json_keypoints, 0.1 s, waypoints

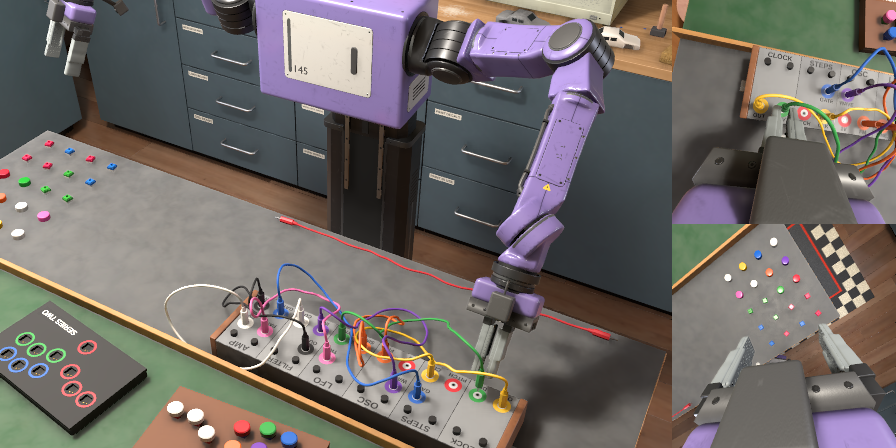R 355 -474 243, 39 -19 -90, -43 -90 0, 94. L 600 520 91, 58 -2 -82, -4 -100 0, 10. Base. Camera 1394 691 972, -70 -37 -62, -46 89 0
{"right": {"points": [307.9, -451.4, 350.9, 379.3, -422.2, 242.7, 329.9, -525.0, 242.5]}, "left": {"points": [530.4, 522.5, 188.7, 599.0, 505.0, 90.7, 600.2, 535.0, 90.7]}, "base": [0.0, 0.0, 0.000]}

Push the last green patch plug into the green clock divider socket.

{"right": {"points": [306.8, -452.9, 350.3, 378.5, -422.2, 242.8, 330.3, -525.5, 241.5]}, "left": {"points": [530.6, 522.5, 188.2, 599.3, 509.9, 90.1, 600.1, 529.9, 90.1]}, "base": [0.1, 0.0, 0.000]}
